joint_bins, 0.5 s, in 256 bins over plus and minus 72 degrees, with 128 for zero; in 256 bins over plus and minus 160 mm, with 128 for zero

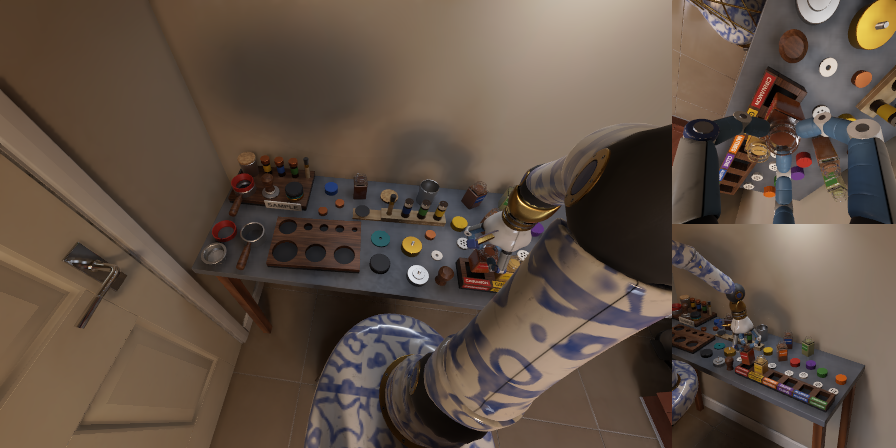R joints 15 8 -12 127 -1 40 -25, 380 -171 941, 7 -8 -99, 100 -2 7, 32, tips 0 -25 132, 20 11 132, -21 12 132. Torso joints 505. Base. Camera 12 159 1519, 58 7 -81, 11 -99 0

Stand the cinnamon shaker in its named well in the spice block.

128 129 127 131 129 125 131 31 128 128 128 128 128 128 128 128 128 128 128 128 128
